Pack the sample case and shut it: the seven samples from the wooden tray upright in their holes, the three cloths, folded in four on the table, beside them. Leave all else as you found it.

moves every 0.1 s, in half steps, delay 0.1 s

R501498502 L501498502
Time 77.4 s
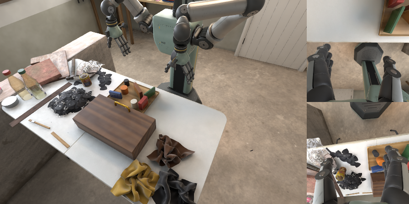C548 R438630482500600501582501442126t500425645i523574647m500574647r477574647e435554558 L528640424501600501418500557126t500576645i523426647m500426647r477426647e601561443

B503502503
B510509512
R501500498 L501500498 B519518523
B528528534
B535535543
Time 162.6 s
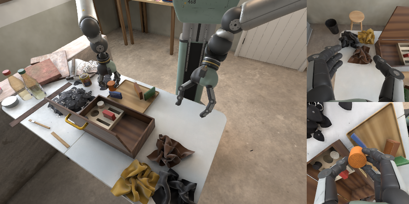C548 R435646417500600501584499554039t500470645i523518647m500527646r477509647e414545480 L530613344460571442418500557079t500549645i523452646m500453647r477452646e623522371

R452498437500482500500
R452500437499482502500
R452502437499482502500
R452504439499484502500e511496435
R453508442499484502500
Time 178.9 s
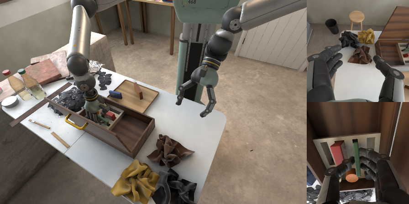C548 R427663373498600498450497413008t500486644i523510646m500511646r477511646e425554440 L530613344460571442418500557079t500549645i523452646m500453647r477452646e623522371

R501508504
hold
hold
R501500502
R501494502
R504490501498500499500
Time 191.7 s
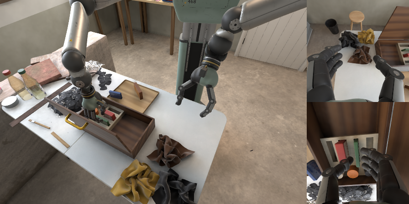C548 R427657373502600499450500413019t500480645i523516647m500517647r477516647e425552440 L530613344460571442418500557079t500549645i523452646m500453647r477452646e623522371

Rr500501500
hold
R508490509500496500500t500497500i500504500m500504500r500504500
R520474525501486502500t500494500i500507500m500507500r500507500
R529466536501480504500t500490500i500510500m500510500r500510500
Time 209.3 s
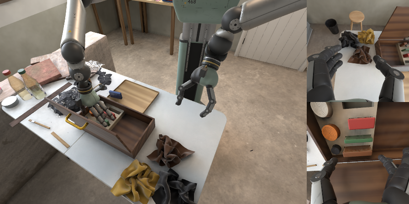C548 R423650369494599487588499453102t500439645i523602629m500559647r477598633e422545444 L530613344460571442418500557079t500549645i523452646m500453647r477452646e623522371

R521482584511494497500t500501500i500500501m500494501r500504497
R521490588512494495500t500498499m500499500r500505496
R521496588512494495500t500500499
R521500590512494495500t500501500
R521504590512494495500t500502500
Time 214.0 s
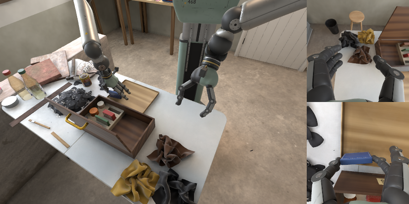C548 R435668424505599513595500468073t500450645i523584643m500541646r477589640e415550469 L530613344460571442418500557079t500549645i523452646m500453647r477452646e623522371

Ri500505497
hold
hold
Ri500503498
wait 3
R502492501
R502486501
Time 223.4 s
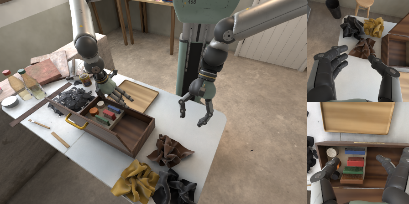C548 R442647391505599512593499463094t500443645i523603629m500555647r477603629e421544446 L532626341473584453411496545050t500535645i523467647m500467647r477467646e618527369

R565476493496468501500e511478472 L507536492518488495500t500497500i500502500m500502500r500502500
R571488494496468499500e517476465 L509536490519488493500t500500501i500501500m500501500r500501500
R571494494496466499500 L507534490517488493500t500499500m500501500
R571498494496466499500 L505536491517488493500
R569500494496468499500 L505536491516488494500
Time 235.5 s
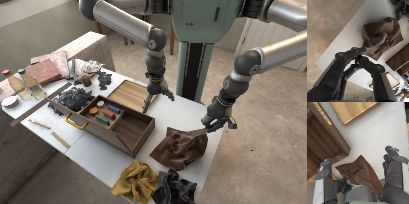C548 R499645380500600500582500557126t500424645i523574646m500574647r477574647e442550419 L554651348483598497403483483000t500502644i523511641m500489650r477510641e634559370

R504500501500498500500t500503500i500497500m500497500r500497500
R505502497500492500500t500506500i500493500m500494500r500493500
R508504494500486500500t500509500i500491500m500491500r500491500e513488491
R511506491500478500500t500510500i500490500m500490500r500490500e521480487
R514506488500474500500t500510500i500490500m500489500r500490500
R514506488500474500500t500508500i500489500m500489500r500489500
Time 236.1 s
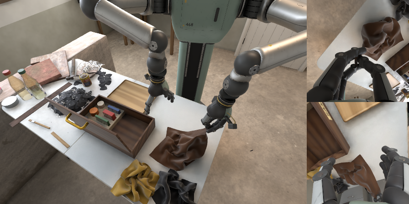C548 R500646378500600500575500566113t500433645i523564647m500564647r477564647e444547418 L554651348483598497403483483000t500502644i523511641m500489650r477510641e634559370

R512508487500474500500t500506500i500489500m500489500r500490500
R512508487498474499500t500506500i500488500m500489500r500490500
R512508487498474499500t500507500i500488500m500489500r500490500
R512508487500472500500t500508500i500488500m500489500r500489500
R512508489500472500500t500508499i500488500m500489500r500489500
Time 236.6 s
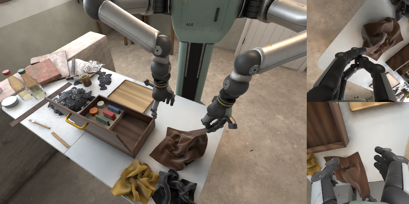C548 R504648374500600500557500582087t500443646i523548647m500548647r477549647e448548414 L554650348483598497403483483000t500502644i523511641m500489650r477510641e634559370

R512508487498474499500t500509499i500488500m500488500r500489500
R512510487498474499500t500510500i500488500m500488500r500489500
R512510489500474500500t500510500i500489500m500488500r500488500
R512510489500474500500t500510500i500495500m500495500r500494500
R512512489500474500500t500510500i500496500m500495500r500494500e521500485
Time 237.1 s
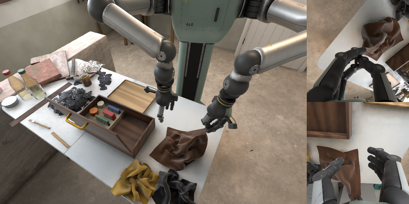C548 R507651370501600500534499594058t500455645i523530647m500531647r477533647e453549411 L554650348483598497403483483000t500502644i523511641m500489650r477510641e634559370

R511512491500472500500t500511500r500496500e521502485
R511512491498472499500t500512500i500498500e516510488
R511514491498474499500t500504499i500496499m500497499r500496499e514518488
R509514490500474500500t500501500i500499500m500499500r500499500
R509514492499474502500t500502500
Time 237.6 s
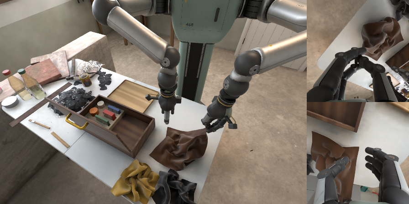C548 R510655367501600501509499600040t500469645i523526647m500526647r477526647e457550408 L554651348483598497403483483000t500502644i523511641m500489650r477510641e634559370

R510516495498474501500t500505500i500499500m500499500r500498500
R508516494498474499500t500512497i500495498m500495498r500494498
R508518494500472500500t500502500i500501500m500501500r500500499
R508518494500472500500r500502500
R506516494498474499500t500497501i500503501m500503501
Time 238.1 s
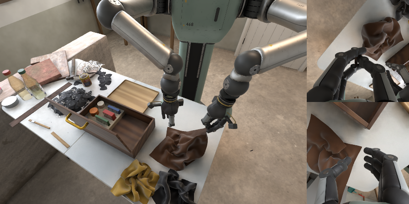C548 R512660365500600501484499599030t500475644i523523646m500523646r477522646e461552405 L554650348483598497403483483000t500502644i523511641m500489650r477510641e634559370

R506516495498474499500
R505518497500474500500
R507518496500474500500
R507518496500476500500
R505518497500480500500
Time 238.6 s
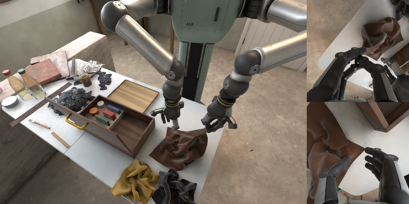C548 R514665363500600501460500592035t500473645i523526646m500526647r477526646e465554403 L554650348483598497403483483000t500502644i523511641m500489650r477510641e634559370

R502518499
R502520499498496499500
R502520499
R502520501
R501518502
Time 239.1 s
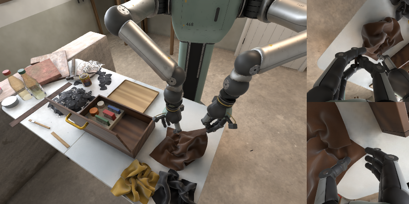C548 R515671362500600500451500587035t500473645i523526646m500526647r477526646e467557401 L554650348483598497403483483000t500502644i523511641m500489650r477510641e634559370

R501518502
R499514502
R499508502
R499502502
hold
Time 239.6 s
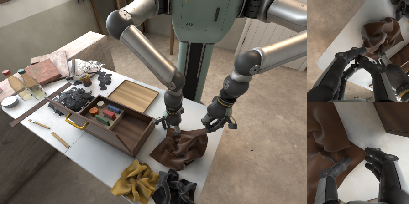C548 R515675362500600500451500587035t500473645i523526646m500526647r477526646e468560401 L554651348483598497403483483000t500502644i523511641m500489650r477510641e634559370

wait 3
R498500501
hold
hold
R499498502
hold
hold
R499502502
R499506502
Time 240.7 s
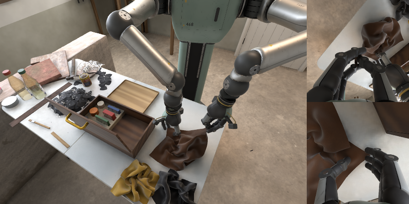C548 R515676362500600500451500587035t500473645i523526646m500526647r477526646e468561401 L554651348483598497403483483000t500502644i523511641m500489650r477510641e634559370

R499506502
R499506502
hold
hold
hold
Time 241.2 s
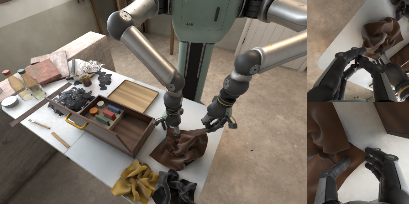C548 R515676361500600500451500587035t500473645i523526646m500526646r477526646e468561401 L554650348483598497403482483000t500502644i523511641m500489650r477510641e634559370

hold
Rt500504500i500497500m500497500r500496500
Rt500505500i500495500m500496500r500495500
Rm500496500
R499504504t500505500i500496500m500496500r500495500
Rt500504500i500496500m500496500r500495500
Rt500504500i500496500r500495500
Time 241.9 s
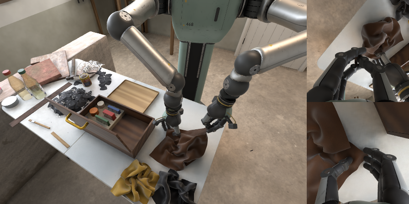C548 R515676361500600500451500587026t500478645i523521646m500521646r477520646e468561401 L554651348483598497403483483000t500502644i523511641m500489650r477510641e634559370

Rt500504500i500496500m500496500r500495500
Rt500504500i500496500r500495500
Rt500504500i500496500m500497500r500495500
Rt500504501i500496501m500497501r500495500
Rt500504501i500496501m500497501r500495500
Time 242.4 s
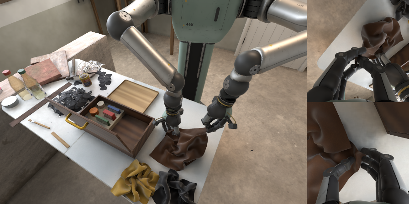C548 R515677361500600500451500587016t500483644i523516646m500516646r477513646e468561401 L554650348483598497403482483000t500502644i523511641m500489650r477510641e634559370

Rt500504500i500496500m500496500r500495500
Rt500505500i500495500m500495500r500495500
Rt500505500i500495500m500495500r500495500
Ri500495500r500495500
Rt500504500i500495500m500496500r500495500
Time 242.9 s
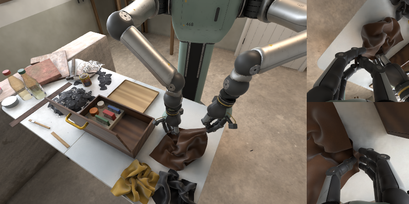C548 R515676361500600500451500587004t500489645i523510647m500510646r477506647e468561401 L554650348483598497403482483000t500502644i523511641m500489650r477510641e634559370

Rt500504500i500495500m500496500r500495500
Rt500504500i500495500m500496500
Rt500499500i500495500m500495500
Rt500501500i500497500m500499500
Rt500510496i500495498m500494498r500495498
Rt500519490i500492495m500490495r500490495
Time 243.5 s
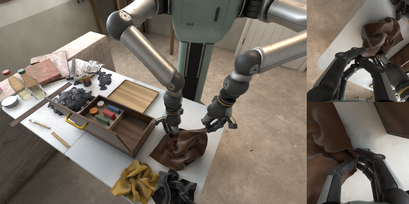C548 R515676361500600500451500587000t500490645i523503647m500508647r477501647e468561401 L554650348483598497403482483000t500502644i523511641m500489650r477510641e634559370

Rt500525486i500489494m500486494r500488494
hold
Ri500496498
Rt500522487
hold
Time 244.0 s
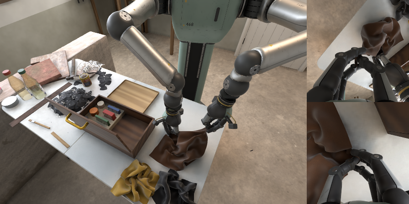C548 R515676361500600500451500587000t500494644i523492641m500511647r477489641e468561401 L554650348483598497403482483000t500502644i523511641m500489650r477510641e634559370

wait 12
R498500506
R498494506
R499488504
R501480502m500481492e504484499
R503474503t500515491
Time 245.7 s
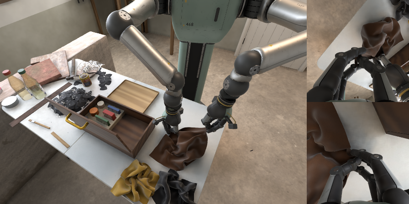C548 R515675362500600500451500587000t500500641i523492641m500514649r477488641e467560401 L554651348483598497403483483000t500502644i523511641m500489650r477510641e634559370

R504472507
R502470513
R500466513i500499500
R500468513m500479491
R500472513
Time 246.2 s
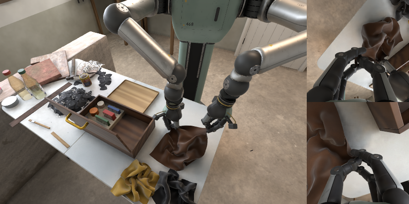C548 R515668363500600500451500587000t500501641i523492641m500514649r477488641e466555402 L554650348483598497403483483000t500502644i523511641m500489650r477510641e634559370

R499484510
hold
hold
hold
R501498502
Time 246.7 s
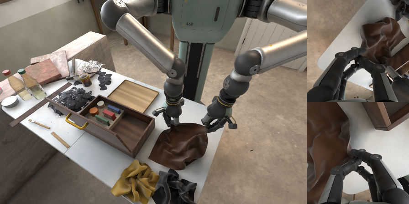C548 R515664365500600500451500587000t500501641i523492641m500514649r477488641e465552403 L554650348483598497403483483000t500502644i523511641m500489650r477510641e634559370

hold
R501498502
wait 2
R502488507501504498500t500512492i500501500m500480492r500501500 L503490503t500481488i500499500m500523490
R502476513499506498500t500510494i500502501m500481493r500502501 L505480504501498502500t500483490i500498501m500522491r500498501
R502464520495510496500i500503501m500482493r500503501 L508470507503496503500t500484490m500521491
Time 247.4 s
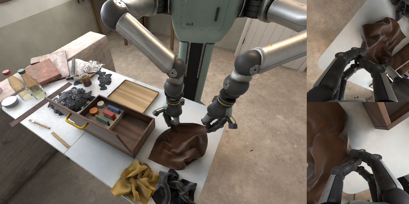C548 R516663365501600500452500588000t500501641i523492641m500514649r477488641e464552403 L554650348483598497403483483000t500503644i523510641m500489650r477510641e634558370

R501458523495512494500t500508495 L510464507503494503500t500485491i500498501m500521492r500497502
R501454525497512495500i500502501m500483493r500502501 L510462507503494503500i500498501m500520492
R501454523495512494500t500507496 L510462507505496504500t500486492
R504454522495512494500m500483494r500501501 L510462507506496502500
R504452522495512494500i500501501r500501501 L510462507504496501500e512472508
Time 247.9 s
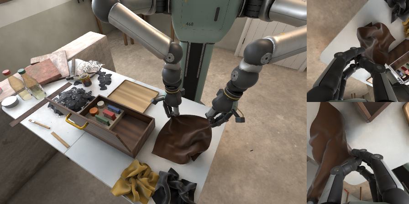C548 R516653371505600496462506592000t500501641i523495642m500514649r477491642e456547409 L556641349479598499405480478000t500503644i523508642m500489650r477507643e640555372

R504454522497510495500e480474523 L510462509503496503500e512462510
R504454522497510495500m500484494 L509460511503494503500t500487492e514470510
R504452520495512494500 L509460511503494503500t500487493m500519493
R504452520495512494500t500507496 L510464509505496504500
R505450518495512494500 L508462509505496504500i500499501
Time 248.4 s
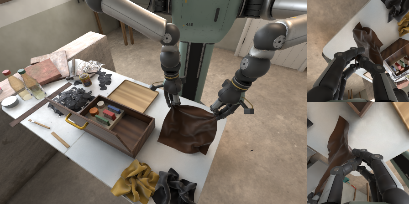C548 R517640376509599491472511595000t500500641i523495643m500514649r477492643e450540415 L559631351477597501406478473000t500503644i523508642m500489650r477507643e644548375

R506452516498512493500 L509462511503496503500
R506452516498512493500 L512464514503496503500e515474513
R505452518495512494500 L514464517503496503500e516468515
R506452521495512494500 L515466519503494503500e518474516
R510454522495512494500 L515470521505494504500e521490513
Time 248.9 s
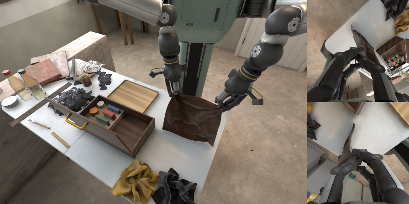C548 R519627380514598486484516597000t500500641i523495643m500514649r477492643e445535422 L562621354474596504408476468000t500503644i523507643m500489650r477507643e649542378

R513456525495512494500 L518474522505496504500
R517460528495512494500 L520476525503496503500
R520464531497512495500 L522480530504496501500
R521470535497510495500 L522484532504496501500
R524476539495510494500e503480511 L522486532505494504500
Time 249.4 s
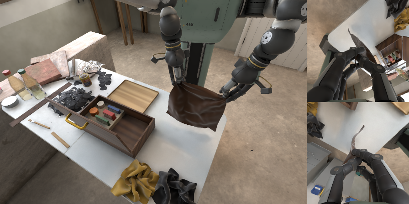C548 R522616387517597480496521598000t500500641i523495643m500514649r477492643e443530427 L566614360471595506410475463000t500503644i523507643m500489650r477507643e657541383

R525480541495512494500 L522488532505494504500
R529484542495512494500 L522490532503496503500
R529486542498510493500 L522490532503496503500
R523490534499508496500e504540468 L517492526503496503500
R516492524499508498500e498588443 L511494518
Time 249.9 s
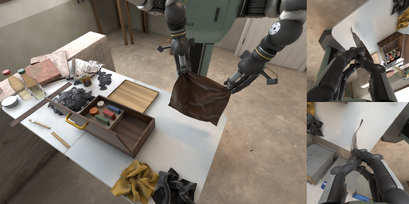C548 R529611397519595474508525597000t500500641i523495643m500514649r477492643e445525429 L572611368467594508413474458000t500503644i523507643m500489650r477507643e666542388

R505498510499504498500e497570461 L506498508
Re497528489 L501498502
hold
hold
hold
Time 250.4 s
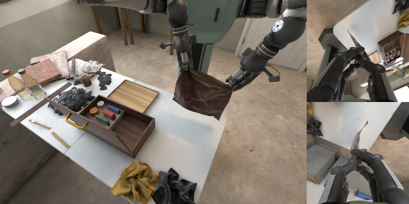C548 R531610400520594473511525596000t500500641i523495643m500514649r477492643e445537421 L574611370467594509414473457000t500503644i523507643m500489650r477507643e668543390

R499498502
L498500501
hold
hold
hold
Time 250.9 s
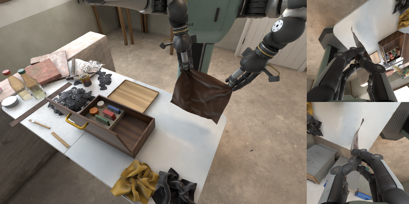C548 R532610400520594473511525596000t500500641i523495643m500514649r477492643e445537421 L574611370467594509414473457000t500503644i523507643m500489650r477507643e668543389

hold
hold
hold
hold
hold
